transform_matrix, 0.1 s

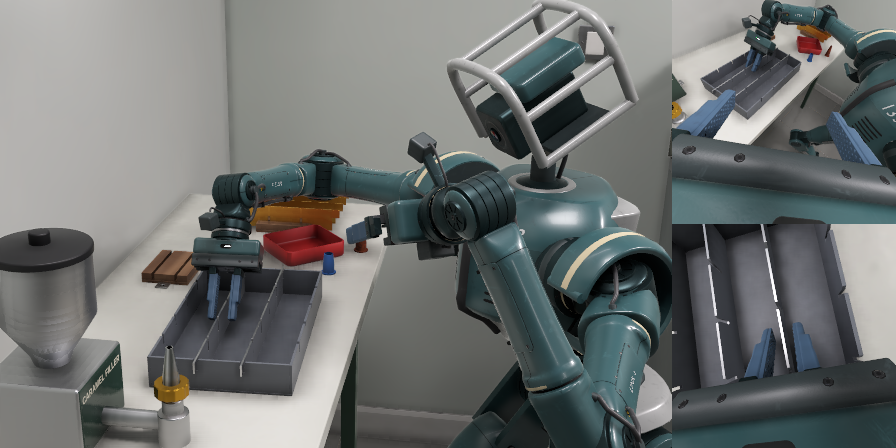R 480 -218 43, 28 51 -81, 87 -49 0, 22. L 349 146 294, 1 -90 -45, -100 1 -5, 110. Base. Camera 865 1154 713, -37 -86 -34, -92 39 1
right matrix: 0.396 0.873 0.284 0.480 0.709 -0.487 0.510 -0.218 0.584 0.000 -0.812 0.043; gripper: 0.022
left matrix: -0.047 -0.999 0.011 0.349 -0.445 0.011 -0.895 0.146 0.894 -0.047 -0.445 0.294; gripper: 0.110
base: 0.000 0.000 0.000

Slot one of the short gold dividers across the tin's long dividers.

right matrix: 0.396 0.873 0.284 0.480 0.709 -0.487 0.510 -0.218 0.584 0.000 -0.812 0.059
